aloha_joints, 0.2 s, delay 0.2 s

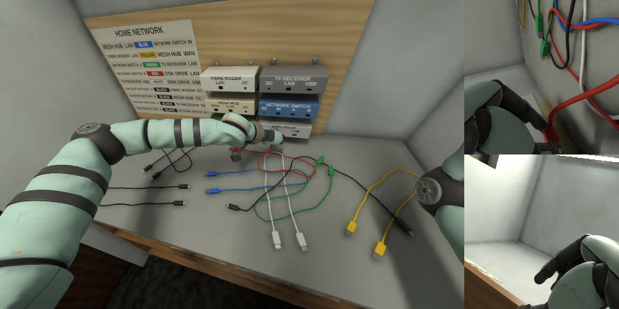R joints 98 20 16 107 -139 57 136, 506 -84 603, 74 63 21, -44 22 87, 16, tips 12 19 105, 13 59 105, 6 36 62. L joints 98 54 -79 98 58 -33 -6, 678 35 67, 78 0 -63, -3 100 -3, 3, tips 13 -28 104, 13 -50 105, 6 -38 53. Torso joints 115. Base. Head 17 27. Camera 245 27 417, 67 25 -70, 27 -96 -9
[1.718, 0.951, -1.384, 1.703, 1.010, -0.577, -0.106, 0.04, 0.013, -0.028, 0.104, 0.013, -0.050, 0.105, 0.006, -0.038, 0.053, 1.709, 0.346, 0.272, 1.871, -2.424, 0.989, 2.378, 0.20, 0.012, 0.019, 0.105, 0.013, 0.059, 0.105, 0.006, 0.036, 0.062, 0.115, 0.000, 0.000, 0.000, 0.291, 0.476]

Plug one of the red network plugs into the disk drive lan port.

[1.726, 0.940, -1.394, 1.673, 1.027, -0.559, -0.132, 0.00, 0.014, -0.039, 0.101, 0.015, -0.041, 0.102, 0.006, -0.037, 0.053, 1.709, 0.346, 0.272, 1.871, -2.424, 0.989, 2.378, 0.20, 0.013, 0.019, 0.105, 0.013, 0.059, 0.105, 0.006, 0.036, 0.062, 0.115, 0.000, 0.000, 0.000, 0.291, 0.476]
